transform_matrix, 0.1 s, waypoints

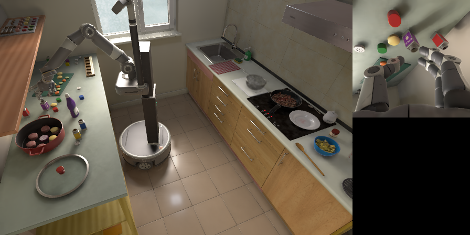R 690 259 148, 52 -15 -84, 69 65 31, 34, tips 0 -30 176, 30 27 178, 0 27 179, -30 125 157. Base. Camera -294 1589 1122, -3 -73 -68, -100 4 0
matrix: -0.501 0.691 0.522 0.690 0.744 0.651 -0.148 0.259 -0.442 0.314 -0.840 0.148; gripper: 0.034; thumb: 0.000 -0.030 0.176; index: 0.030 0.027 0.178; middle: 0.000 0.027 0.179; ring: -0.030 0.125 0.157
base: 0.000 0.000 0.000

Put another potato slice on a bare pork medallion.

matrix: -0.404 0.763 0.504 0.689 0.854 0.513 -0.092 0.250 -0.329 0.393 -0.859 0.144; gripper: 0.043; thumb: 0.000 -0.037 0.176; index: 0.030 0.034 0.178; middle: 0.000 0.034 0.178
base: 0.000 0.000 0.001
